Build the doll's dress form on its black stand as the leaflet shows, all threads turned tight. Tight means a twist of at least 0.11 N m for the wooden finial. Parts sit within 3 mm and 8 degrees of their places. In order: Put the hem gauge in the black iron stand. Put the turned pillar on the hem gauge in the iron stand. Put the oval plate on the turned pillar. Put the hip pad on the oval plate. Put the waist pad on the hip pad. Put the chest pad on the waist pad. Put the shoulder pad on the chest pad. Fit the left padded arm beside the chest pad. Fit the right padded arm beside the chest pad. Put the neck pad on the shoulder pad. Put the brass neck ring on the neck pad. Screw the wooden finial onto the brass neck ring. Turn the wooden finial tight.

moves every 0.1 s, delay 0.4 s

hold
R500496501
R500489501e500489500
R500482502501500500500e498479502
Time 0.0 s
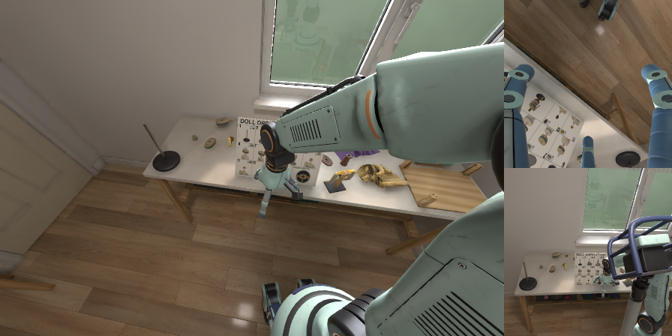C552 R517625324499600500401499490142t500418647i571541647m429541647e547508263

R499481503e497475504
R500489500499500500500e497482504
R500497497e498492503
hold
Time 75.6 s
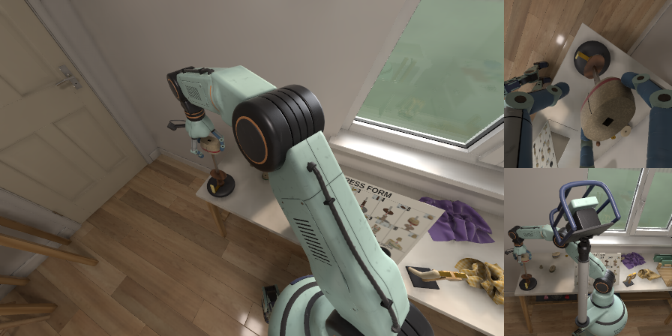C552 R456618369500600502541498591084t500464647i551527649m450526649e510540301

R500505500
R500505500
R500505500
R500505500
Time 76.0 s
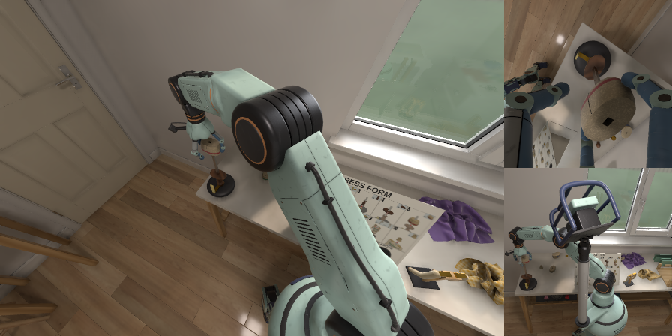C552 R456621369500600502541498591084t500464647i551527649m450526649e510541302

hold
hold
hold
R500508500503500499500
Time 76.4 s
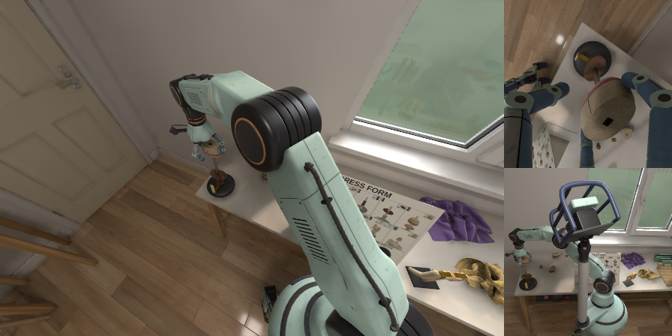C552 R456623369500600502541498591084t500464647i551527649m450526649e510541302

R500518499506500497500
R499525498509500496500
R499529499511500495500
R499531498512500494500
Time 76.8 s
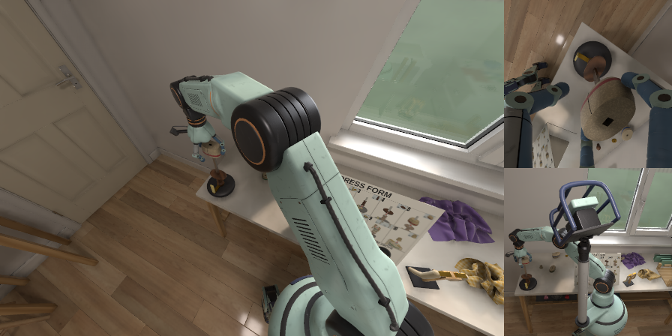C552 R456624369500600502541498591084t500464647i551527649m450526649e510541302

R499532498512500495500
R499533499510500496500
R500534500507500497500
R500535500
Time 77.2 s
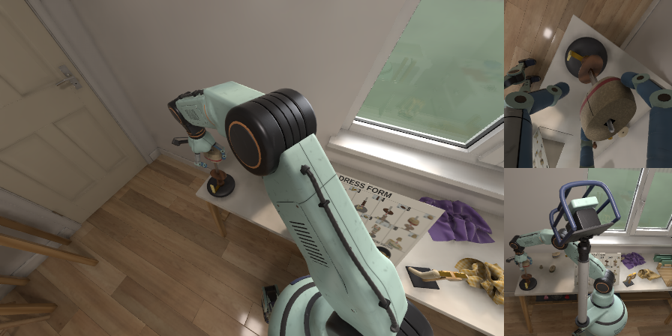C552 R456634369506599514541485590084t500464647i551526648m450526649e507541300

R500536500
R500531500
R500523500
R501515500
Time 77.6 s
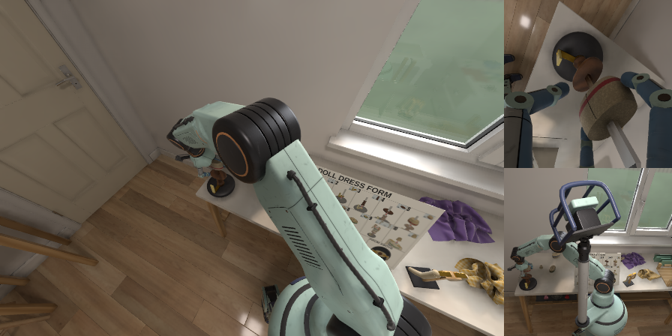C552 R456648369512595528540469587083t500464647i551526648m450526649e502545300

R501510500
hold
hold
hold
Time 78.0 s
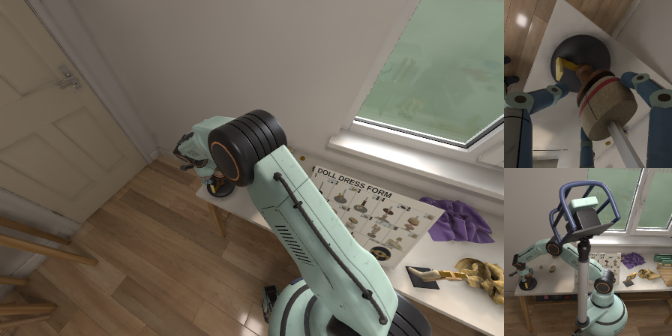C552 R456661369513595529540469586083t500464647i551526648m450526649e499552303

Ri508505500m492505500
Ri511506499m489506499
Ri513508498m487508498
Ri507505498m493505498
Ri500502499m500502499
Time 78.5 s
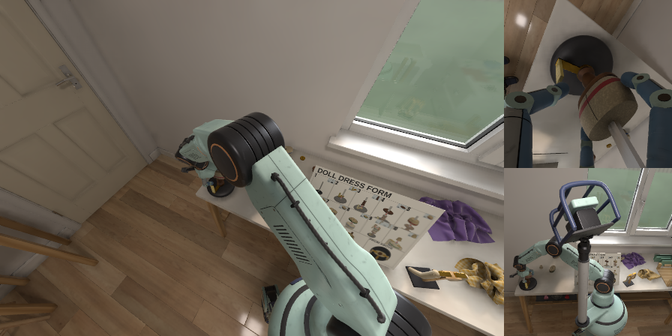C552 R456664369513595529539468586084t500464647i551526648m450526649e499553303

Ri496500500m503500500
Ri496500500m503499500
hold
hold
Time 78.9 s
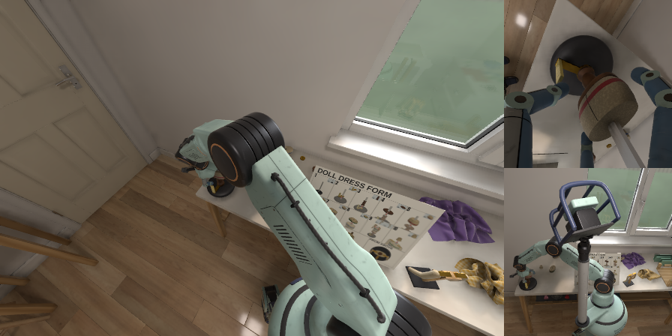C552 R456664369513595529539468586102t500464647i563533647m438533647e499553303

hold
R497491495
R496480489
R499471481500499500500
R505467476499499500500
R517469472497498500500
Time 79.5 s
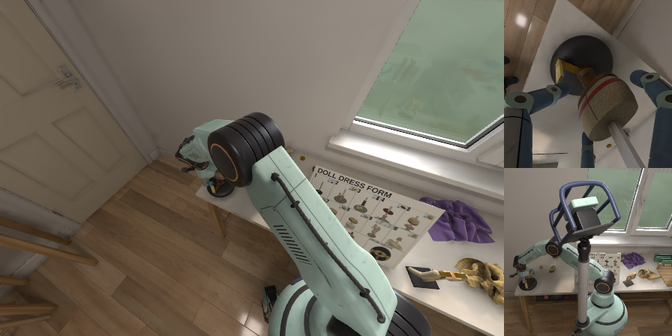C552 R456664369513595529539469586098t500464647i558534647m441533647e499553303

R530474470496496500500
R540478475495496500500
R546482483495497500500
R549487497496497500500
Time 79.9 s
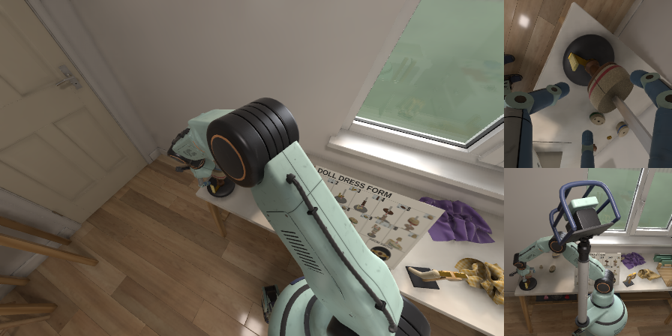C552 R457651360512595529538469587098t500464647i558534647m441533647e502543297

R551491508497497500500
R552494515497498500500
R552495518497498500500
R551495518498498499500
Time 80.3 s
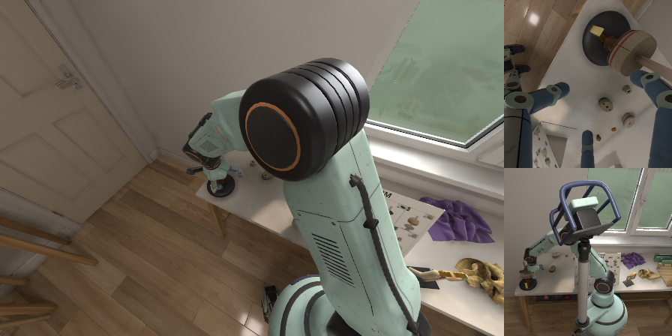C552 R474642351509597524533474591098t500464647i558534647m441533647e514528290

R550494518498498500500
R550495518498498500500
R550495519498498500500
R549495518498498500500
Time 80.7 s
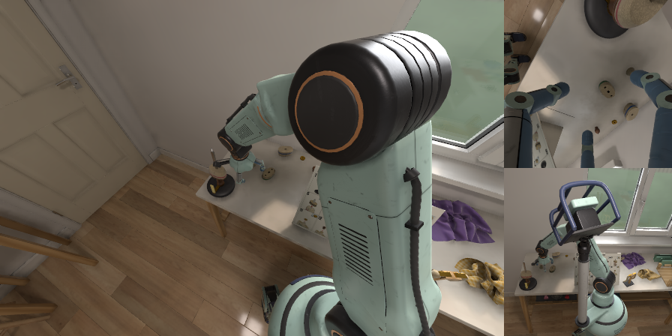C552 R497640357508598521530478593098t500464647i558534647m441533647e527522290

R550495518498498500500
R551495518498498499500
R550496518499498499500
R549496518499498500500
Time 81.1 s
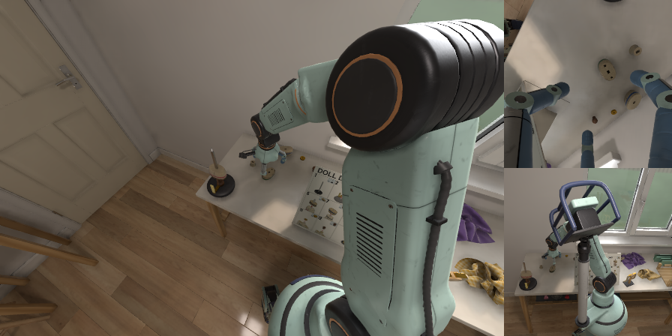C552 R518637365506598518527481594098t500464647i558534647m441533647e537521291

R550495518498498500500
R551496516498498500500
R552497514498498500500
R551499511499498500500
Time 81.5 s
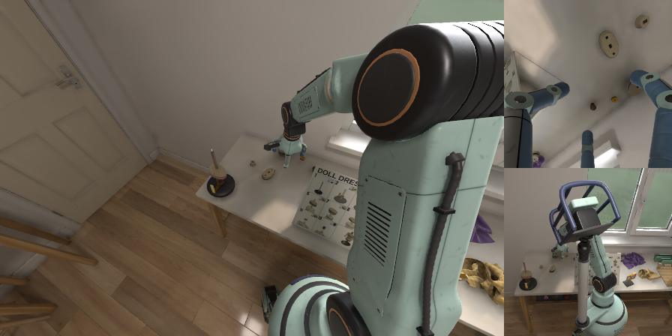C552 R540635373506599516524484596098t500464647i558534647m441533647e545521294

R552501508499498500500
R553503503498498500500
R553505499498498500500
R552507494
